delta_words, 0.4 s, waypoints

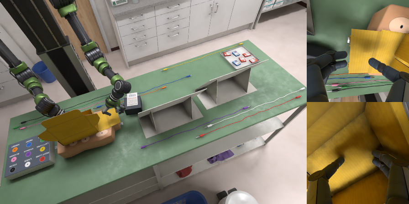R -610 973 524, -3 99 -13, -99 -1 13, 66, tips 0 -42 145, 12 41 147, -12 42 146. L -346 964 621, -15 98 -10, -90 -18 -40, 45, tips 0 32 129, 12 -30 131, -12 -30 131. Base. Camera 1078, -8 81 59, 100 9 0

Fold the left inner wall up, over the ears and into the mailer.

R left 2 down 15 away 1 tipaway 1 close 1t500499500i500500500m500498501 L left 1 down 15 near 1 tipaway 1 tipright 1 open 1t500500500i500500500m500500500 B500500500
